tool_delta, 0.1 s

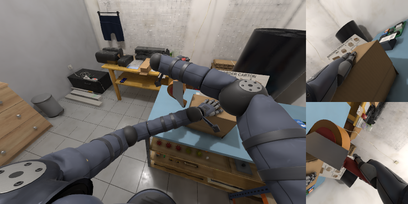R 211 250 516, 97 22 -8, 4 20 98, 0, tips 65 96 79, 22 46 82, 5 45 77, -12 43 72, -29 45 68. L 333 487 393, 35 90 25, -72 43 -55, 30, tips 53 -105 74, 27 -144 95, 4 -155 100, -18 -146 95, -41 -124 82. Base. Head 17 43. Camera 1396, 0 68 73, 100 0 0

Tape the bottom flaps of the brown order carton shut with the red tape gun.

R500501500500501500500t499500501i500500496m500500495r500500496l500500498 L498507510496499500499t504504503i500504505m500502503r500502503l501501503 B500500500 E500500
